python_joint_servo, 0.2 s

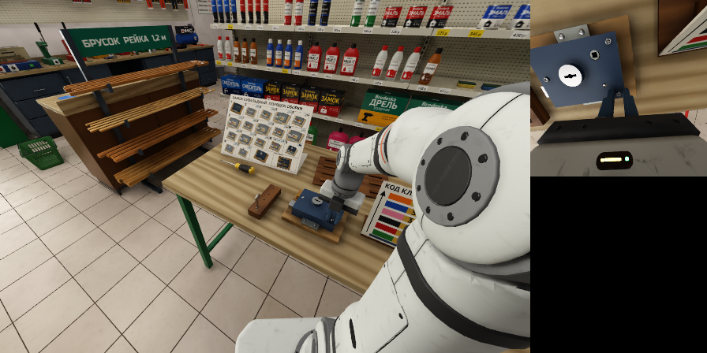R joints 13 -2 130 0 52 24, 389 -76 74, 0 0 -100, -61 -79 0, 15. Torso joints 342. Base. Camera 9 148 563, 77 -2 -64, -3 -100 0
arm.servo_j([0.230, -0.042, 2.269, 0.005, 0.913, 0.426])
arm.gripper.move(0.015)
torso.move(0.342)
base.move(0.000, 0.000, 0.000)

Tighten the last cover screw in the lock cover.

arm.servo_j([0.228, -0.042, 2.269, 0.000, 0.913, -0.088])
